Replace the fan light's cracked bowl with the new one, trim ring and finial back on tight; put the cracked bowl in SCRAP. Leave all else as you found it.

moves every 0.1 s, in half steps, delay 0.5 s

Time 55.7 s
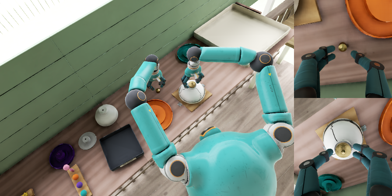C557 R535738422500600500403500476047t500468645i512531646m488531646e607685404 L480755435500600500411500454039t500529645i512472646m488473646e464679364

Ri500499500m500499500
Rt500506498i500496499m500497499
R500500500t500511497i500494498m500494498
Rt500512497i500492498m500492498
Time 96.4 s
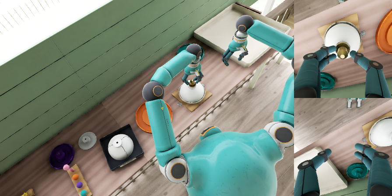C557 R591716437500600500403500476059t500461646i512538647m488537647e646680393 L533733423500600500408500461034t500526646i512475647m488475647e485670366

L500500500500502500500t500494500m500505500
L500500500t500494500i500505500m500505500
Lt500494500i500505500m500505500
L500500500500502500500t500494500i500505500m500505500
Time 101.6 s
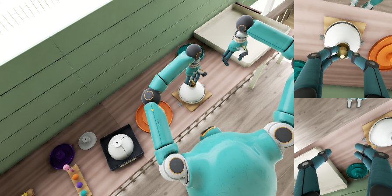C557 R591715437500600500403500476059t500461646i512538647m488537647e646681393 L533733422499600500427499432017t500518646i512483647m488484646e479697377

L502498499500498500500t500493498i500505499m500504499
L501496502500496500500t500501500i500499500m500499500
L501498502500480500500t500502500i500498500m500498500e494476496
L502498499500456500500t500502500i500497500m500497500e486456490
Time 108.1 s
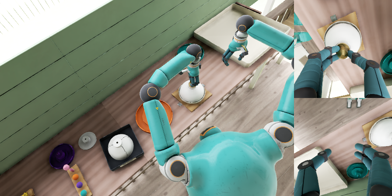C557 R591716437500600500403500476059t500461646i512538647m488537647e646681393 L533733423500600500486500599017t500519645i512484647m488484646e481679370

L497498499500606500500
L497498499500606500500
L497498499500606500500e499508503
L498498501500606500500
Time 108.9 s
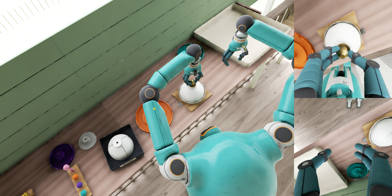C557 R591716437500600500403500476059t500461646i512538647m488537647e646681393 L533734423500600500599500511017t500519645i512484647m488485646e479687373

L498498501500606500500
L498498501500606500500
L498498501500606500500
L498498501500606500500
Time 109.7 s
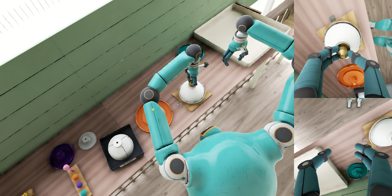C557 R591716437500600500403500476059t500461646i512538647m488537647e646681393 L533734422500600500508500400017t500519645i512484647m488485646e478692375

L500498500500520500500
L500498500500518500500
L500498500500518500500
L500498500500520500500
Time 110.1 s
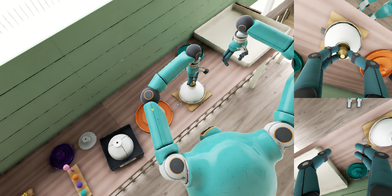C557 R591716437500600500403500476059t500461646i512538647m488537647e646681393 L533734423500600500451500413017t500519645i512484647m488485646e479694376

L500498500500520500500
L504498499502522499500e508532510
L502498499502520499500e518578521
L500498500499510498500e517568518
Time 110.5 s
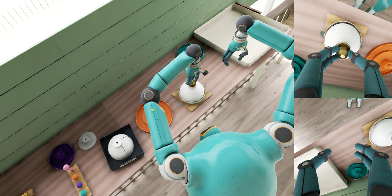C557 R591716437500600500403500476059t500461646i512538647m488537647e646681393 L533734423500600500439499421017t500519645i512484647m488485646e479694376

L500498500
hold
hold
hold
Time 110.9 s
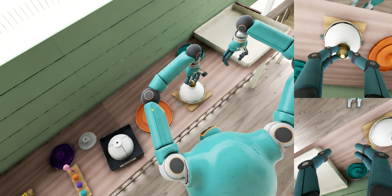C557 R591716437500600500403500476059t500461646i512538647m488537647e646681393 L533734423499600500428500431017t500519645i512484647m488485646e479698377

hold
L500496500
hold
hold
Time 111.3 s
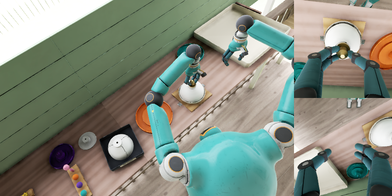C557 R591716437500600500403500476059t500461646i512538647m488537647e646681393 L533734423500600500425500434017t500519645i512484647m488485646e481706379

L500496500500498500500t500491497i500507498m500505498
L500496500500492500500t500499500i500501500m500501500e497488499
L501496502500472500500t500501500i500499500m500499500e491470492
L500496500500448500500t500502500i500498500m500498500e487454487
L500498500500422500500t500503499i500496499m500496499e487436481
L500502500500404500500t500505499i500493499m500494500e491438480
L500500500500396500500t500505499m500494500
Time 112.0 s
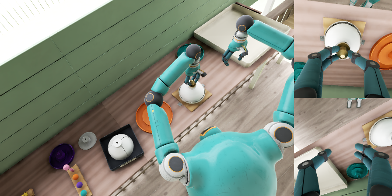C557 R591716437500600500403500476059t500461646i512538647m488537647e646681393 L533734423500600500425500433018t500519645i512484647m488484646e481706379

L500500500500394500500t500503500
L500502500500394500500
L500500500500394500500e498484494
L500498500500394500500
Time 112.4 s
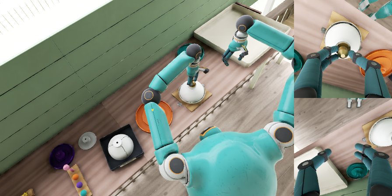C557 R591716437500600500403500476059t500461646i512538647m488537647e646681393 L533733423500600500463500407024t500522645i512481647m488481646e479696377

L500498500500394500500
L500500500500394500500
L500500500500394500500
L500500500500392500500
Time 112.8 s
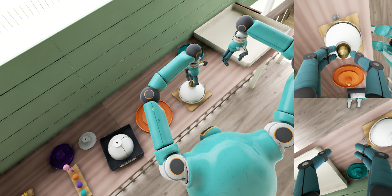C557 R591716437500600500403500476059t500461646i512538647m488537647e646681393 L533733423500600500540500408033t500526645i512475646m488476646e479691375

L500500500500392500500
L499500498500394500500e502480493
L500498500500394500500
L500498500500394500500
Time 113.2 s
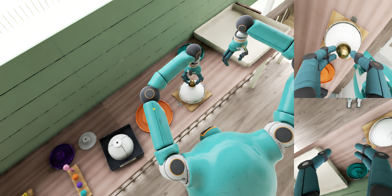C557 R591716437500600500403500476059t500461646i512538647m488537647e646681393 L533733423500600500594500465034t500526645i512475646m488476646e479688374

L500500500500394500500
L500500500500394500500
L500500500498394501500
L500500500500394500500
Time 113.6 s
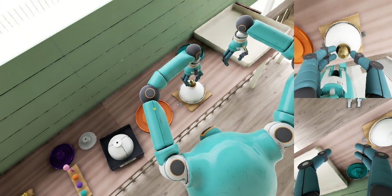C557 R591716437500600500403500476059t500461646i512538647m488537647e646681393 L533733423500600500590500543034t500526645i512475646m488476646e479685373

L500500500501394502500e509476490
L500498500500394500500
L500500500500394500500
L500500500500394500500
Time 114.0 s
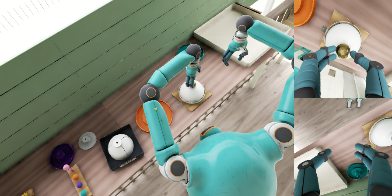C557 R591716437500600500403500476059t500461646i512538647m488537647e646681393 L533733423500600500532500595034t500526645i512475646m488476646e480681371

L500500500500394500500
L500500500500394500500
L500500500498394501500
L500500500500394500500
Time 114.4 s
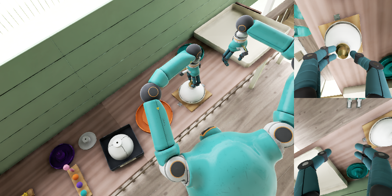C557 R591716437500600500403500476059t500461646i512538647m488537647e646681394 L533733423500600500454500589034t500526645i512475646m488476646e481677369

L500500500500394500500e516474484
L499500498500394500500
L500500500500400500500
L500502500500438500500
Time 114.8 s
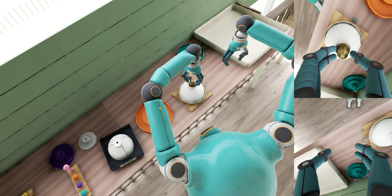C557 R591716437500600500403500476059t500461646i512538647m488537647e646681394 L533733423500600500404500529034t500526645i512475646m488476646e483673367

L501500502500478500500
L500498500
hold
hold
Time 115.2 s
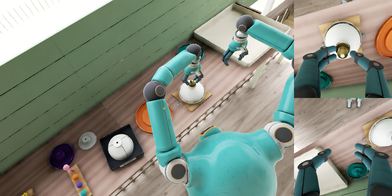C557 R591715437500600500403500476059t500461646i512538647m488537647e646681393 L533733423500600500412500452034t500526645i512475646m488476646e487668365

hold
L500502500
hold
hold
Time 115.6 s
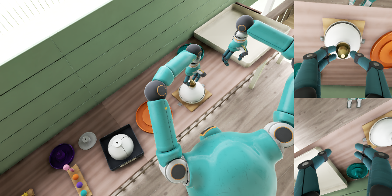C557 R591716437500600500403500476059t500461646i512538647m488537647e646681393 L533733423500600500423500437034t500526645i512475646m488476646e488667364

hold
Lt500496500i500504500m500504500
hold
L500500500500502500500t500496500i500504500
Lt500496500i500504500m500504500
Lt500496500i500504500m500504500
L500500500500502500500t500496500i500504500m500504500
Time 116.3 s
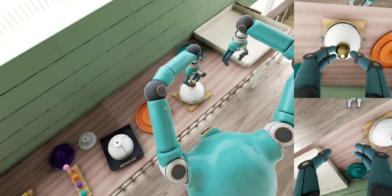C557 R591716437500600500403500476059t500461646i512538647m488537647e646681393 L533733423500600500422500437034t500526645i512475646m488476646e488667364

L500500500500504500500t500501500i500504500m500504500
L500500500500510500500t500499500i500501500m500500501
L500500500500528500500t500487495i500509497m500508497
L500500500500548500500t500475489i500517493m500517493
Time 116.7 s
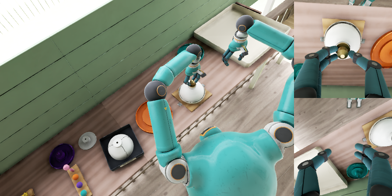C557 R591716437500600500403500476059t500461646i512538647m488537647e646681393 L533733423500600500422500438025t500522645i512480646m488480646e488667364

L500500500500574500500t500468483i500523489m500523489
L500500500500596500500t500470483
L502500499500604500500t500470484i500523490m500524489
L502498499500606500500
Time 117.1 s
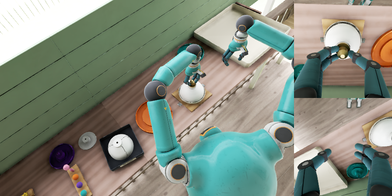C557 R591716437500600500403500476059t500461646i512538647m488537647e646681393 L533733423500600500419500441021t500521646i512482647m488483647e488667364

L502498499500606500500
L501498497500606500500
L501498497500606500500
L501498497500606500500
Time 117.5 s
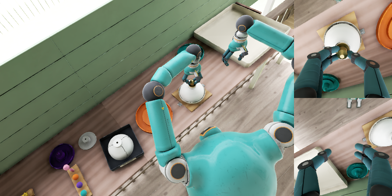C557 R591716437500600500403500476059t500461646i512538647m488537647e646681393 L533734423500600500401500489016t500517645i512484646m488484646e485670366

L501498497500606500500
L501498496500606500500
L501498496500606500500e496512506
L499498496500608500500
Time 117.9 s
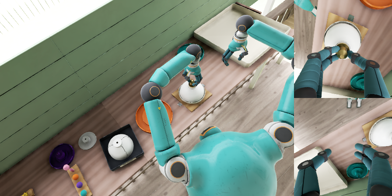C557 R591716438500600500403500476059t500461646i512538647m488537647e646681393 L533734423500600500423500564016t500517645i512484646m488484646e482675368

L499498496500608500500
L499498496500606500500
L497498497500606500500
L497498497500606500500
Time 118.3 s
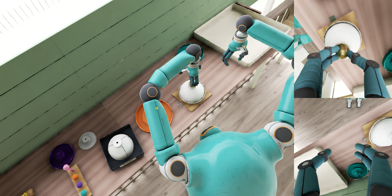C557 R591716438500600500403500476059t500461646i512538647m488537647e646681393 L533734423500600500492500600016t500517645i512484646m488484646e480680370

L497498497501606502500
L497498499500606500500
L496498499500606500500e499508503
L496498499500606500500
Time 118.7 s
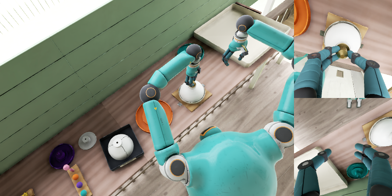C557 R591716438500600500403500476059t500461646i512538647m488537647e646681393 L534734423500600500566500575016t500517645i512484646m488484646e479683372

L496498499500606500500
L496498501500606500500
L496498501500606500500
L496498501500606500500
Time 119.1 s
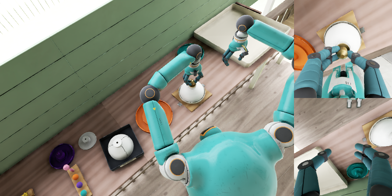C557 R591716437500600500403500476059t500461646i512538647m488537647e646681393 L534734423500600500600500505016t500517645i512484646m488484646e479687373

L496498501500606500500
L498498501500606500500
L499498503500606500500
L499498503500602500500
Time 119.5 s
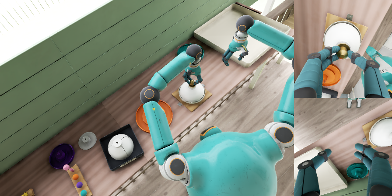C557 R591716437500600500403500476059t500461646i512538647m488537647e646681393 L534734422500600500573500432016t500517645i512484646m488484646e479689374

L499498503500580500500
L501498502500556500500
L501498502500544500500
L501498502500544500500
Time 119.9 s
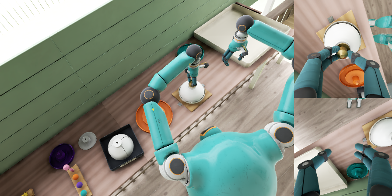C557 R591716437500600500403500476059t500461646i512538647m488537647e646681393 L533734422500600500502500400016t500517645i512484646m488484646e479692375

L501498502500540500500e503532509
L501498502500522500500
hold
Le503506501
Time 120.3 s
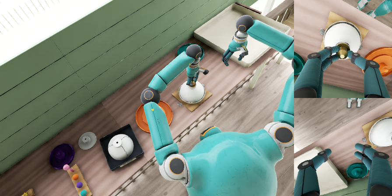C557 R591716437500600500403500476059t500461646i512538647m488537647e646681393 L533734422500600500445499417016t500517645i512484646m488484646e479694376

hold
hold
Lt500478490i500516494m500517493
L501498502500498500500t500493498i500505499m500505499e499488496
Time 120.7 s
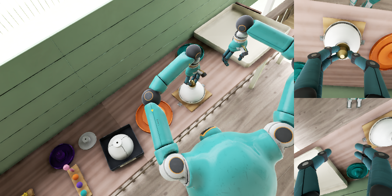C557 R591716437500600500403500476059t500461646i512538647m488537647e646681394 L533734422500600499425500434016t500517645i512484646m488484646e479699377

Lt500501500i500499500m500499500e498482494
L500498500500492500500t500502500i500498500m500498500
L500500500500472500500t500503499i500497499m500497499e495472491
L500500500500448500500t500503500i500495500m500495500
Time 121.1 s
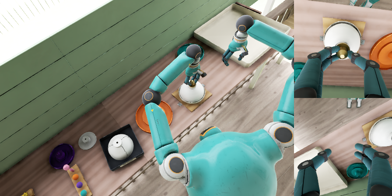C557 R591715437500600500403500476059t500461646i512538647m488537647e646681393 L533734422500600499425499434016t500517645i512484646m488484646e479700378

L500498500500422500500t500505500i500493500m500494500
L502500499500402500500
L500500500500396500500
L500500500500394500500
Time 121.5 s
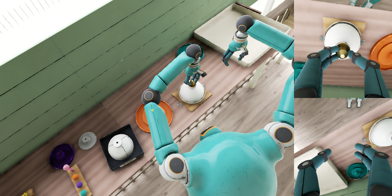C557 R591715437500600500403500476059t500461646i512538647m488537647e646681393 L533734422500600500427500432021t500520645i512483647m488482647e479698377

L500500500500394500500e500482494
L500500500500394500500
L500498500500394500500
L500500500500394500500
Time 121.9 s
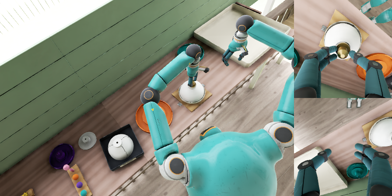C557 R591716437500600500403500476059t500461646i512538647m488537647e646681393 L533734423500600500473500404031t500525645i512477646m488477646e479693376

L500500500500392500500
L500500500500394500500
L500500500500394500500
L500500500500394500500
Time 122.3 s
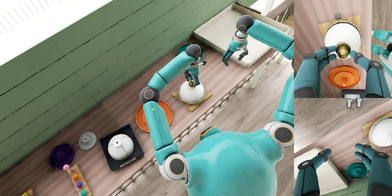C557 R591715437500600500403500476059t500461646i512538647m488537647e646681393 L533734423500600500550500413033t500526645i512475646m488476646e478690375

L500500500498394501500
L500500500498394501500e504480492
L500500500500394500500
L500500500501394502500
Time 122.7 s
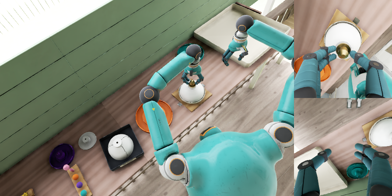C557 R591716437500600500403500476059t500461646i512538647m488537647e646681393 L533734423500600500597500475033t500526645i512475646m488476646e478688374

L500498500500394500500
L499500498500394500500
L500500500500394500500
L500500500500394500500
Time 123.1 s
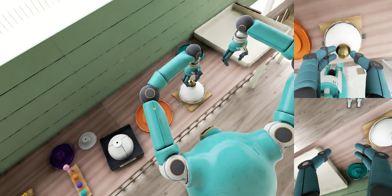C557 R591716437500600500403500476059t500461646i512538647m488537647e646681393 L533734423500600499585500552033t500526645i512475646m488476646e479685373

L500500500500394500500
L500500500500392500500
L500500500498394501500e513476489
L500500500500394500500
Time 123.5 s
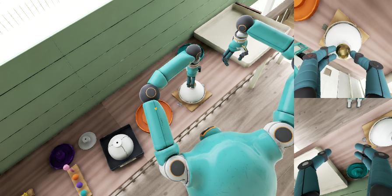C557 R591715437500600500403500476059t500461646i512538647m488537647e646681394 L533734423500600500522500598033t500526645i512475646m488476646e480681371

L500498500501394502500
L500500500500394500500
L500500500500394500500
L500500500500394500500
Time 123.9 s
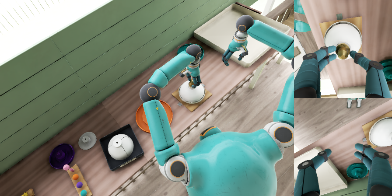C557 R591716437500600500403500476059t500461646i512538647m488537647e646681394 L533734423500600500454500589033t500526645i512475646m488476646e481678370

L500500500500394500500
L500500500500402500500
L500500500500438500500
L500500500500478500500
